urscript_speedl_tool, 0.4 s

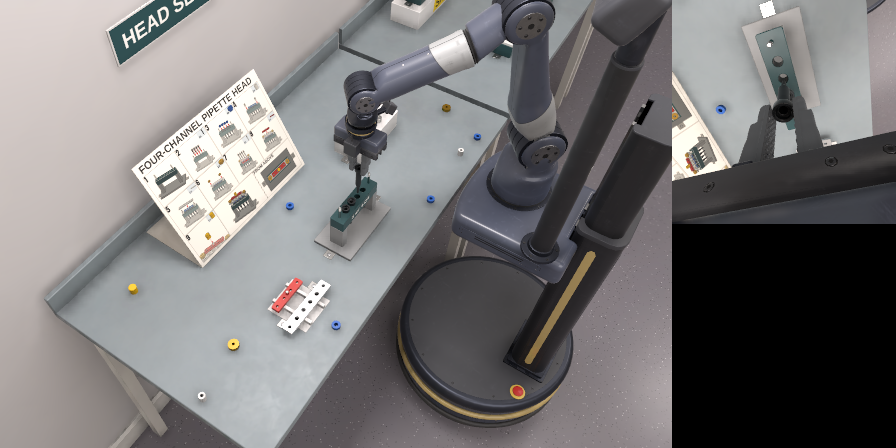R 59 1049 969, 0 100 1, 84 0 -55, 20. Base. Camera 1262, 0 79 61, 100 -1 0

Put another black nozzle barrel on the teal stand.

speedl(in_tool([-0.001, -0.002, 0.020, 0.00, 0.00, 0.00]), a=5)
rq_move(219)
set_base([0.000, 0.000, 0.000])
